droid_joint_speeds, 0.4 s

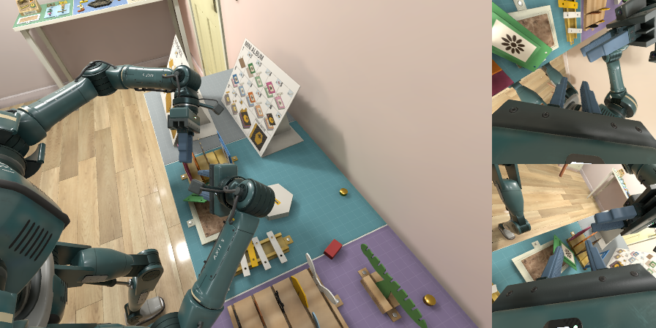R joints 54 16 -31 82 -81 99 -115, 463 -9 189, -33 79 -51, 33 61 72, 42. L joints 88 41 -82 87 -43 80 17, 445 73 212, -36 -70 -62, -29 -55 78, 26. Torso joints 358. Base. Camera 434 -433 711, 22 62 -75, 91 -40 -7

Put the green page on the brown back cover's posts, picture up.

[-0.26, 0.07, 0.01, 0.03, -0.08, -0.13, -0.66, 0.73, -0.27, 0.35, 0.11, 0.32, 0.21, -0.48, 0.11, 0.76, 0.000, 0.000, 0.000, 0.000]
